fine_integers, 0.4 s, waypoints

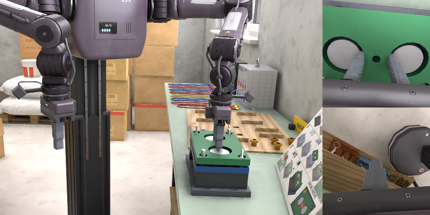R 370 -300 167, 0 0 -100, -100 0 0, 0. L 485 164 120, 0 0 -100, 80 -60 0, 40. Base. Camera 1185 -591 491, -77 58 -26, 60 80 3
37003,-29999,16665,-22245,22139,-7,0,48453,16410,12025,28100,14046,11,3979,0,0,0

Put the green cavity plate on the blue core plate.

36956,-29993,16690,-22240,22136,-12,42,48352,16411,12089,28139,13916,43,5479,-10,6,-2
